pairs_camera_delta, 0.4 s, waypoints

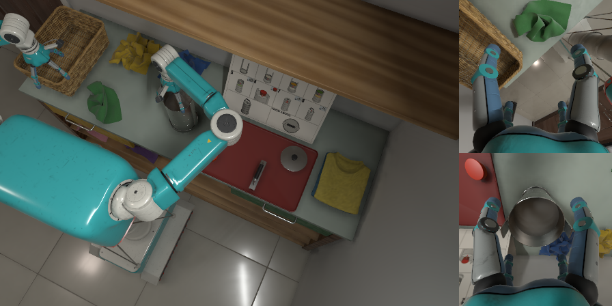R -194 -217 1262, 1 34 94, -35 -88 32, 126, tips 0 -72 123, 73 0 123, 0 73 123, -73 0 123. L -646 -299 1237, 1 35 94, 92 37 -14, 126, tips 0 73 123, 73 0 123, 0 -73 123, -73 0 123. Base. Camera 1330, 0 -34 -94

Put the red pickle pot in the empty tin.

R: position x=+30 y=+29 z=-29 rotation rx=+0.0 ry=-0.2 rz=+0.2 thumb thumb_x=+0 thumb_y=+0 thumb_z=+0 index index_x=+0 index_y=+0 index_z=+0 middle middle_x=+0 middle_y=-1 middle_z=+0 ring ring_x=+1 ring_y=+0 ring_z=+0 | L: position x=+0 y=+0 z=+0 rotation rx=+0.4 ry=+0.0 rz=+0.0 | base forward=+0 left=+0 turn_left=+0.0
